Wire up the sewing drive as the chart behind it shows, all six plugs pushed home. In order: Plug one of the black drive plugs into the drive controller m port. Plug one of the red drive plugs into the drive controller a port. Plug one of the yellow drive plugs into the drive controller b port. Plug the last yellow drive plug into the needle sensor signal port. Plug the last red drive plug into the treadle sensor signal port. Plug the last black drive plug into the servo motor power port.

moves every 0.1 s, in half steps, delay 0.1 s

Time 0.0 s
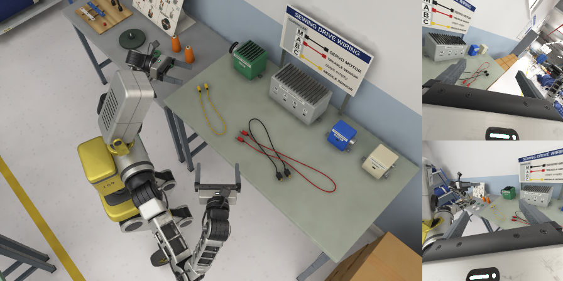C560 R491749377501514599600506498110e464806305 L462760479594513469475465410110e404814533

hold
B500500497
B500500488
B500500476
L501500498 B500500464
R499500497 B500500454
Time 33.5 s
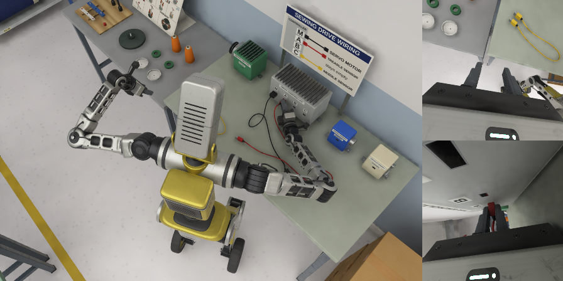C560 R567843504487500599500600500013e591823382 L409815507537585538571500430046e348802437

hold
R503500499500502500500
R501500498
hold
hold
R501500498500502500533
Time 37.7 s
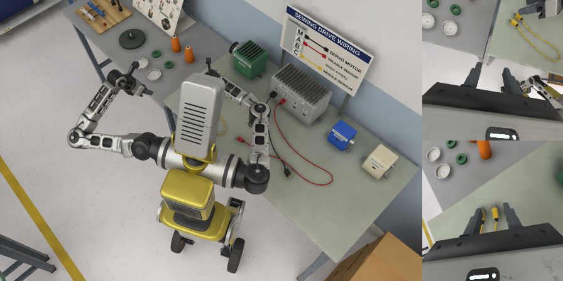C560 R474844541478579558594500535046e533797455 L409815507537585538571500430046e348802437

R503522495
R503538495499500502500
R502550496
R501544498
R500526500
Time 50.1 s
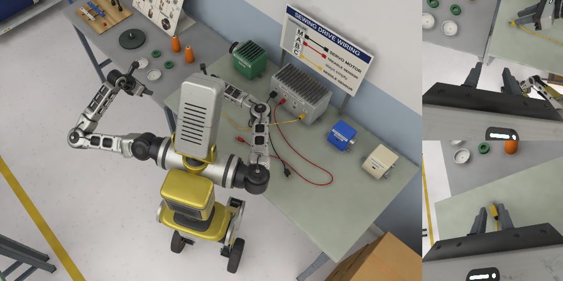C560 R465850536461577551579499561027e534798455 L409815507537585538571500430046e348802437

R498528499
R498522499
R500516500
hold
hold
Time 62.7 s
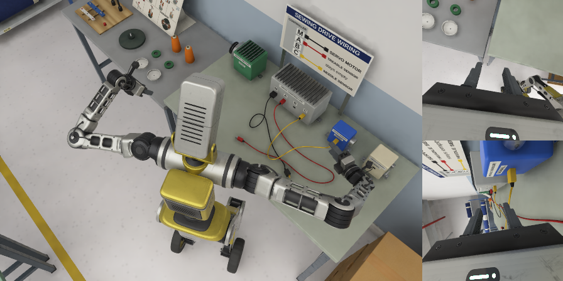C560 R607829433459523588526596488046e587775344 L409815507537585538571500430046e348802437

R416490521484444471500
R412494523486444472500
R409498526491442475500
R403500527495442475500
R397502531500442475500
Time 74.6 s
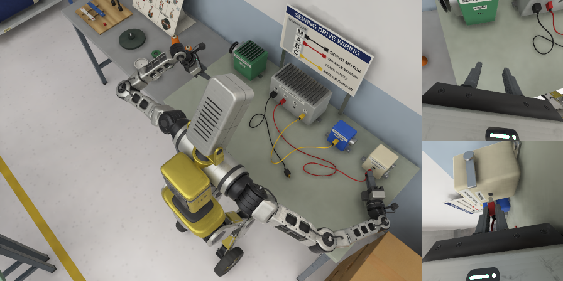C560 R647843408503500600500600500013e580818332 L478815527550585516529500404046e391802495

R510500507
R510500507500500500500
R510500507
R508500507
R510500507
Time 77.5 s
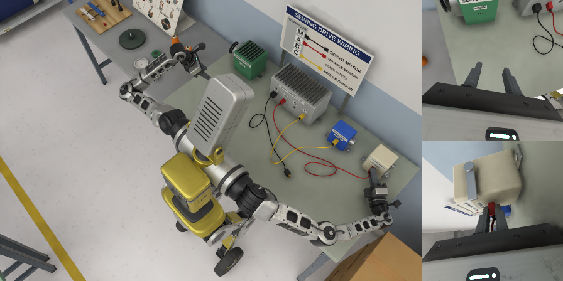C560 R651843411504500600500600500013e583820338 L478815527550585516529500404046e393806496

Le519530508
Le521532507
Le523532508
Le526534507
Le530536507
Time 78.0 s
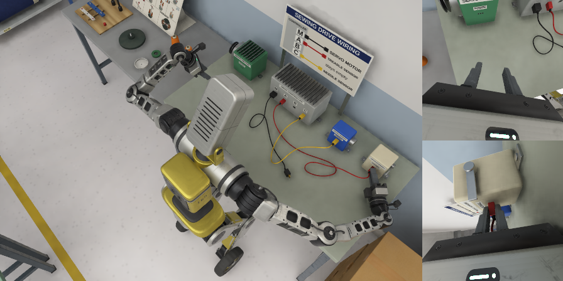C560 R651843411505500600500600500013e583820338 L478815527550585516529500404046e398814498

Le530534507
hold
hold
hold
R498500499500498500533 L511502483498506499500e496494500
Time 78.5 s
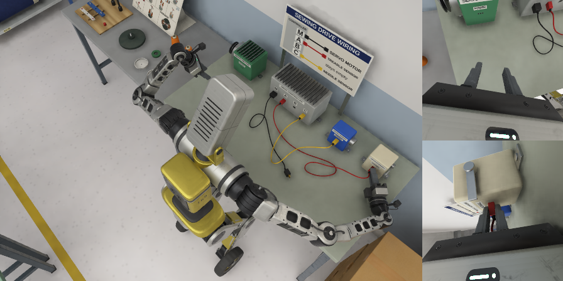C560 R651843411504500600500600500013e583820338 L478815527550585516529500404046e404820499

R499500497 L526504464497514496500e489488499
R499500486 L540506447496528491500e494492499
R496496473 L550508434493540487500e508502502
R492484452 L558510422491550486500
R486468438497500496500 L565512413492556485500
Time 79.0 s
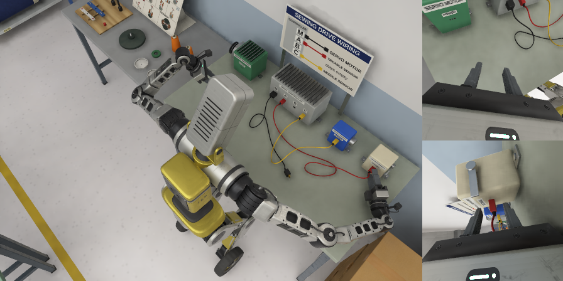C560 R650842407504500600500600500046e582819336 L488817515558582499505495400046e403819500

R479440434487496486500 L569514406493558483500
R472420435474492477500 L571514402496558482500e540506522
R470422425466490470500 L573514403496556482500e561520526
R472438412464490469500 L573514403497552485500e582538524
R479458409468490471500 L573514403499548486500e601548516
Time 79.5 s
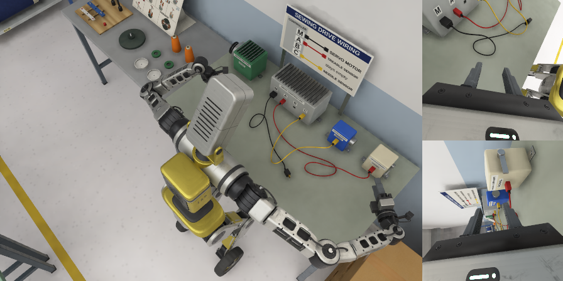C560 R644825387501520598519596480046e576802317 L507821489559572464453494412046e412820505

R482470415472490476500 L572514405500544487500e610548507
R487480432480492482500 L572516405503540490500
R491486450488496489500 L572516405505536491500
R495492468494498494500 L571518407506530494500
R496496482 L570520408506526497500
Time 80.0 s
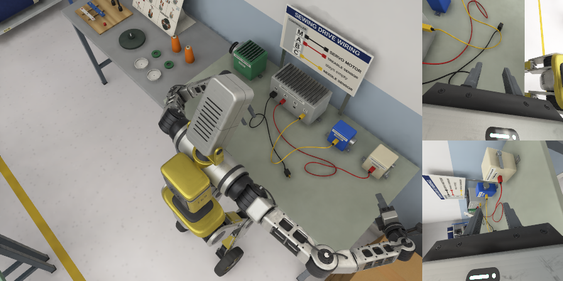C560 R640818369500539592537585463046e570786308 L527826463547568444423501436046e442831507

R498498492 L570520408509524500500
L570520408511520501500
L569524410510516503500e606502455
L569526410511514506500
L569530410511512506500
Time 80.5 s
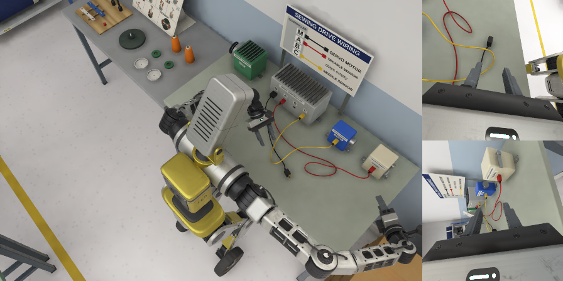C560 R640818367500540592537585463046e569785307 L546832438534573441412504453046e472833500

L565532413511510508500
L560534423511508508500
L551534435510504507500
L538532450506502506500
L527528467503502504500
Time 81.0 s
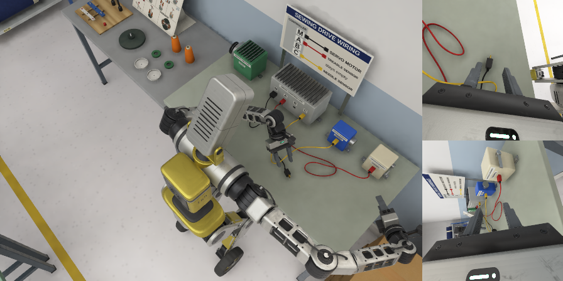C560 R640818367500539592537585463046e569785307 L561841418523581446408501461046e494829485

L517522482
L509514491502500501500
L504508497
hold
L500500500
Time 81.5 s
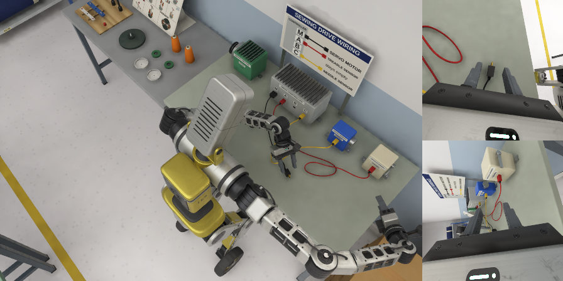C560 R640818367500539592537585463046e569785307 L565845414522582447407500462046e498828480

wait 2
L499508502498500499485e495510497
L498518504e490516497
L499536506
L500548504500498500500
L499542502
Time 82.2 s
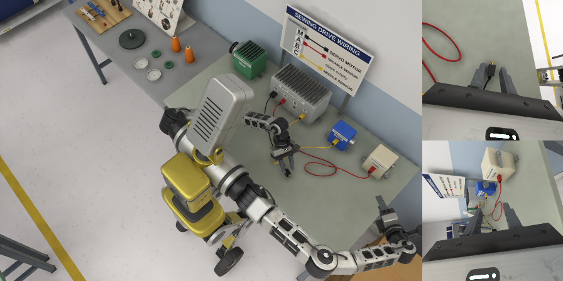C560 R640818367500539592537585463046e569785307 L564849415522581446407500462031e496831480

L500526500
L500516500
L500514500
hold
hold
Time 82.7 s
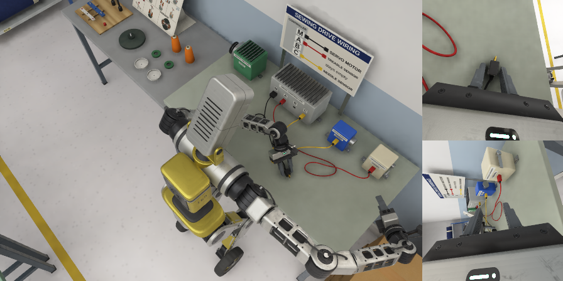C560 R640818367500539592537585463046e569785307 L564857415522581446408500461031e494834480

L500502500500500500469
hold
hold
hold
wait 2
L491486491
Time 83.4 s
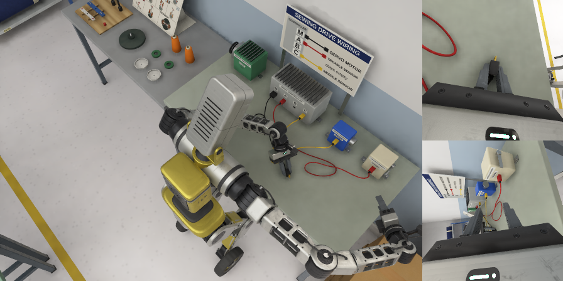C560 R640818367500539592537585463046e569785307 L564857415523581446408500461017e493834480

L481468481
L466446475
L450430475
L429424489e498492512
L415426506499500502500
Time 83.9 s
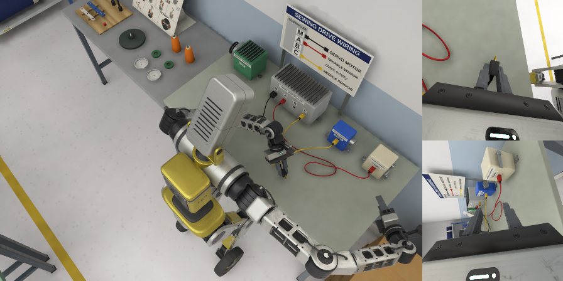C560 R640818367500539592537585463046e569785307 L557846410523581446408500461017e495832481

L409438533493500505500
L411452559484502509500
L419466579478502515500
L426478590477500517500e409522551
L435486599476496519500e401520544
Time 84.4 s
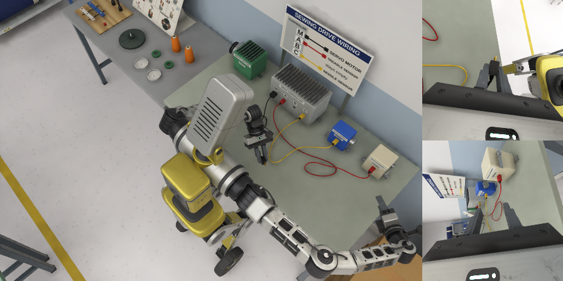C560 R640818367500539592537585464046e569785307 L534830421519577439408491461017e482834492

L443490606473494520500e398512541
L450492609473490520500e401504535
L458492611475486521500e405498528
L463494614475482521500
L467496616473478520500e407474529
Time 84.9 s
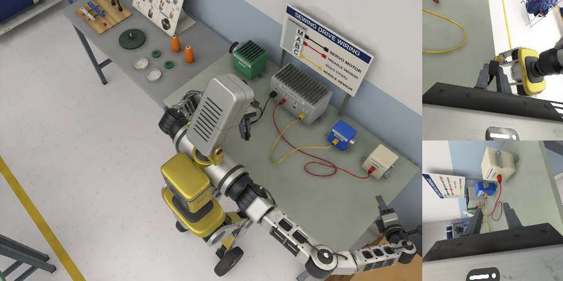C560 R640818367500539592537585464046e569785307 L519827449512563423415467459017e456836502

L471498616471472521500e409470526
L477498617469466520500
L482500618467462519500
L484502618467458519500
L487504616465454518500
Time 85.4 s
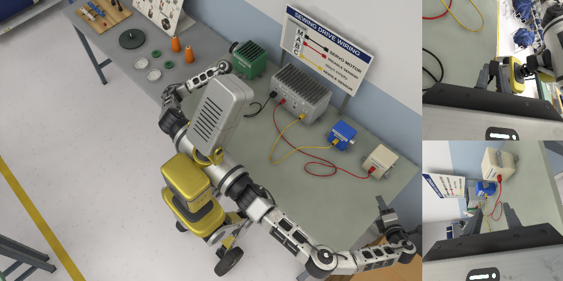C560 R640818367500539592537585463046e569785307 L511826480526543413436440451017e434831507

L492504612464452517500
L495506606462452516500
L498508601463450514500
L500510598464450512500
L500510593464450512500
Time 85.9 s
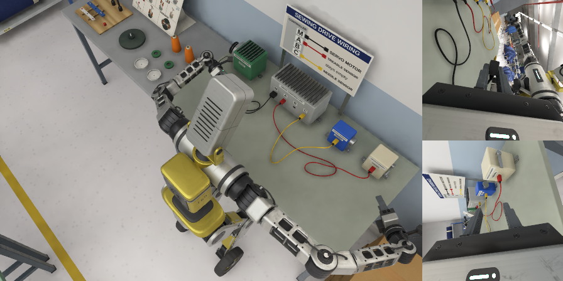C560 R640818367500539592537585463046e569785307 L509828510559520421469416455017e423828505

L502512590464450512500
L505516587463450510500
L507520583462450507500
L507528579462450507500
L511532567467456507500
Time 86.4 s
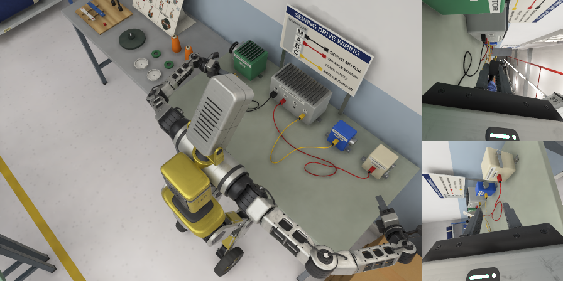C560 R640818367500539592537585463046e569785307 L509831534588504452493402479017e418830502

L515534556472462505500
L520534543482476504500
L523528533491488500500
L520516522
L514508512
